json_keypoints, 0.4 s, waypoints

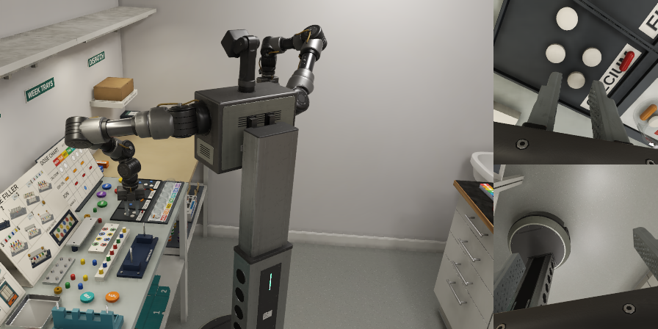R 484 -446 1287, 0 0 -100, 0 -100 0, 110. L 352 354 928, 0 0 -100, -36 -93 0, 29. Base. Camera -1284 973 1932, 73 -55 -41, -58 -81 5
{"right": {"points": [484.1, -446.1, 1407.3, 484.1, -381.1, 1287.3, 484.0, -511.1, 1287.3]}, "left": {"points": [352.9, 354.0, 1048.3, 343.8, 331.2, 928.4, 361.1, 376.9, 928.3]}, "base": [0.0, 0.0, 0.000]}

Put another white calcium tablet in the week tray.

{"right": {"points": [484.1, -446.1, 1407.2, 484.1, -381.1, 1287.2, 484.0, -511.1, 1287.2]}, "left": {"points": [353.4, 353.9, 1037.0, 344.5, 331.0, 917.0, 361.8, 376.7, 917.0]}, "base": [0.3, 0.0, 0.000]}
